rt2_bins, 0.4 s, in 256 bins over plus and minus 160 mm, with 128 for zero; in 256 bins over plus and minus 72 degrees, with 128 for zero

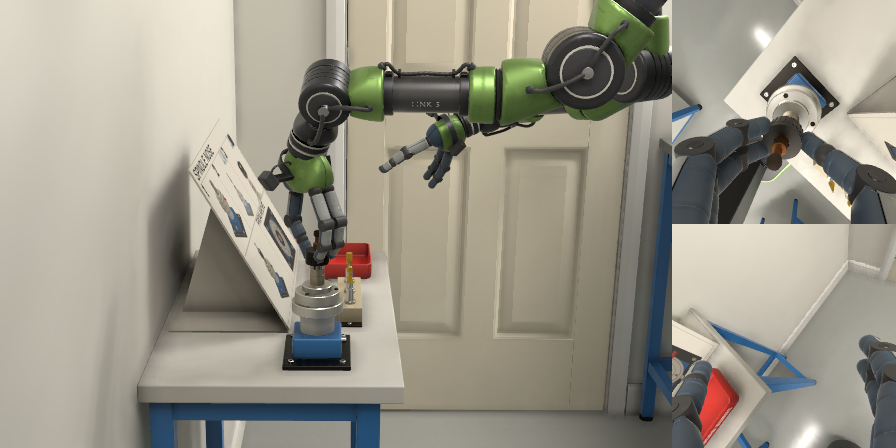R 378 -495 138, 58 -35 -74, -75 -57 -32, 126, tips 0 -75 146, 12 74 147, -12 74 147. L 631 68 166, -11 15 -98, 51 -84 -18, 24, tips 0 22 145, 12 -20 146, -12 -20 146. Base. Camera 788 1486 626, -12 -95 -28, -99 13 0

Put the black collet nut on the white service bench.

0 128 128 128 128 128 128 0 128 128 128 128 128 128 128 128 128 129 128 128 128 127 167 236 128 128 128 128 128 128 128 128 128 128 128 128
